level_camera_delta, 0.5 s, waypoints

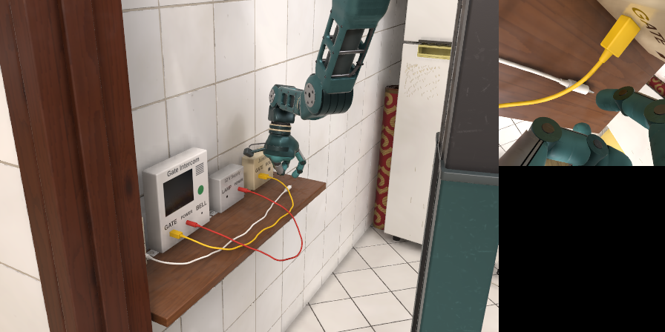R 104 555 1350, 18 91 39, 38 -42 82, 35, tips 0 30 107, 21 12 152, -21 12 153. Base. Camera 611, 0 36 93, 100 1 0

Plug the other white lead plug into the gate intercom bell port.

R500542501500500500499t500500499i499500499m500500500 B500500500
